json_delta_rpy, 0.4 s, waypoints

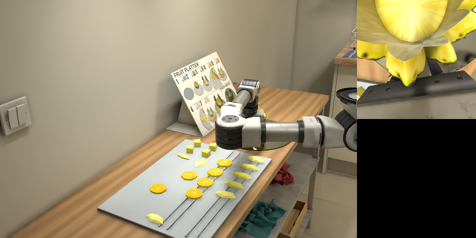R 656 -213 18, 4 -9 -100, -91 -42 0, 50. Base. Camera 128 1129 718, 50 -78 -39, -85 -52 -4

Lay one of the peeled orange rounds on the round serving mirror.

{"arm": {"position": {"x": 0.0, "y": 0.2, "z": -0.6}, "rotation": {"roll": 0.0, "pitch": -0.5, "yaw": 0.0}, "grip": 0.52}, "base": {"forward": -0.1, "left": 0.1, "turn_left": 0.0}}
